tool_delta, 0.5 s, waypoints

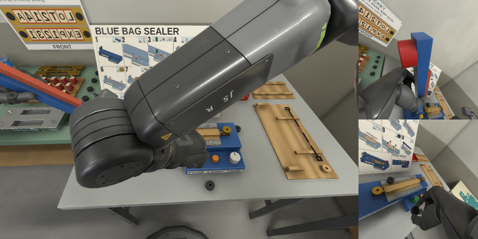R 8 335 158, -1 100 0, 82 0 58, 11, tips 15 28 124, 15 63 126, 7 44 66, -10 42 59, -22 41 53. L -290 203 247, 98 17 4, 4 0 -100, 16, tips 15 -25 124, 15 -66 126, 6 -45 62, -10 -43 55, -22 -41 51. Base. Head -4 40. Camera 446, 1 77 64, 100 -2 0

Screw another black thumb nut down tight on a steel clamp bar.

R554518500500500378489t501512497i502489496m500501497r500501498l500501498 L500500500500499499485t502485497i502516496m500500500r500500500l501501501 B500500500 E502499
